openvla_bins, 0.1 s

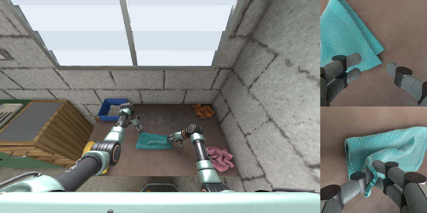R 70 252 791, -59 47 66, -81 -36 -46, 0, tips 0 -7 146, 12 6 148, -12 2 147. L -161 186 842, 23 76 61, -58 -39 71, 34, tips 0 26 145, 12 -25 146, -12 -25 146. Base. Head 0 50. Camera 826, 0 -64 -77

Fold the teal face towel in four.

128 128 128 128 128 128 0 128 128 128 128 128 128 128 128 128 135 134 129 131 127 137 70 128 128 128 128 128 128 128 128 128 128 128 128 128 128
